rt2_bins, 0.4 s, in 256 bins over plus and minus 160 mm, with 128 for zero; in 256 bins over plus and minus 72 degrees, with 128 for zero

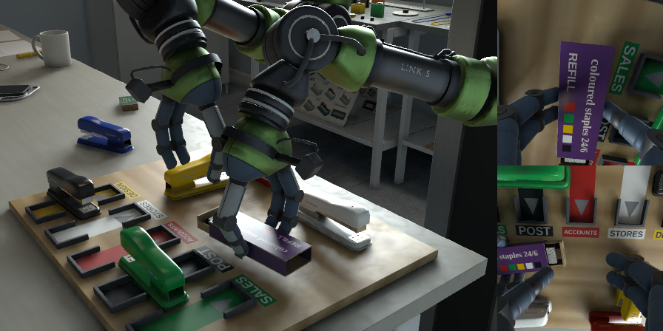R 516 -81 857, 0 0 -100, 13 -99 0, 57, tips 0 -38 145, 12 36 146, -12 36 146. L 500 37 797, -2 1 -100, 99 14 -2, 41, tips 0 30 145, 12 -28 146, -12 -28 147. Camera 873 525 1160, -54 -74 -40, -80 59 -1

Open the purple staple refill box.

0 129 128 128 128 128 128 139 128 128 128 128 128 128 128 128 128 128 127 123 128 128 128 202 128 128 128 128 128 128 128 128 128
